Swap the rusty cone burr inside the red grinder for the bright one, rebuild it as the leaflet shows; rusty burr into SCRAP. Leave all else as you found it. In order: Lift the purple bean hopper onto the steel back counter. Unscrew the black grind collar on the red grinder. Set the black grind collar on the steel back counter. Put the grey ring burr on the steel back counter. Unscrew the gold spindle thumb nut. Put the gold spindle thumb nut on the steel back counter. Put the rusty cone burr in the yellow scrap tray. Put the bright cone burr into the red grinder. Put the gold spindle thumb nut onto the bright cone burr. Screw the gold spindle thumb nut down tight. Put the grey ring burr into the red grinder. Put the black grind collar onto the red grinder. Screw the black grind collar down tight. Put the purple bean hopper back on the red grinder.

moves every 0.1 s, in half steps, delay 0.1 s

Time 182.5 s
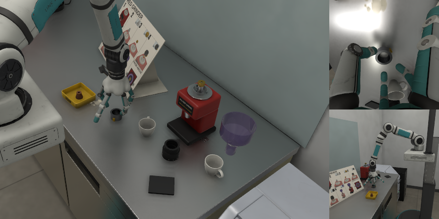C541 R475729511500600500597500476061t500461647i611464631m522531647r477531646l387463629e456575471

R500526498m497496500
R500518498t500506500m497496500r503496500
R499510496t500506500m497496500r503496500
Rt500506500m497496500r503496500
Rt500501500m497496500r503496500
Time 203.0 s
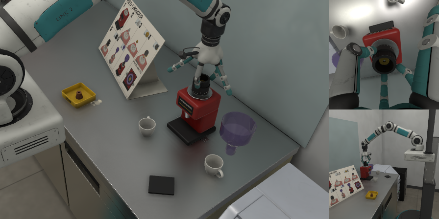C541 R551682502500600500538500592064t500460647i612463630m523532646r477532647l388464630e482568447

R500498498500400500500t500502500i501500499m499499500r501499500
R498498498500398500500t500505500m497496500r503496500
R498498498502398500500t500505500
R498498498502400500500t500505500r503496500
R499498496500402498500t500505500m498496500r503496500
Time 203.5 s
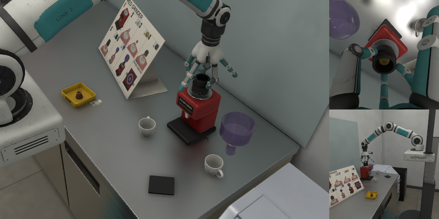C541 R551682502500600500453500588059t500463647i611464631m522530646r478530647l388464630e482568447

R499498496500434498500t500505500m498496500r503496500
R498498498500476500500t500505500m497496500r500499500
Rt500504498m498498499r502497498
R500498498500500500500t500515493i499500500m493491495r508489494l504501503
R500498498500502500500t500524487i497501503m488483490r514482490l506502505
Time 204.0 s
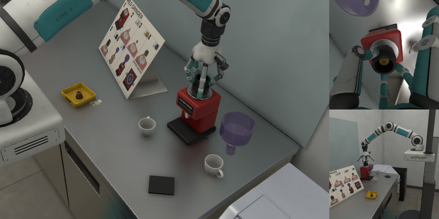C541 R551682502500600500412500547051t500468647i611464631m520527647r480528647l388464630e482568447

R498496498500536500500t500527485i494502505m486480488r516479488l506502505
R498496498500576500500i494502505l506502505
R498496498500596500500i494502504m485481489r514479489l506502505
R498496498500602500500i495502504l506502504
R500496498500602500500i496501503r513479489l506502504
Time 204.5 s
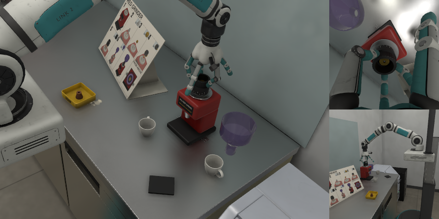C541 R551682502500600499444500583048t500470646i603467638m520526646r482527646l396466636e482568447

R500496498500602500500i495501503m485482489l507502504
R500496498500602498500i499500501l507502504
R500496498500600498500m484482489l507502504
R500496498502600500500i499501501l507502504
R500496498502602500500i499501501
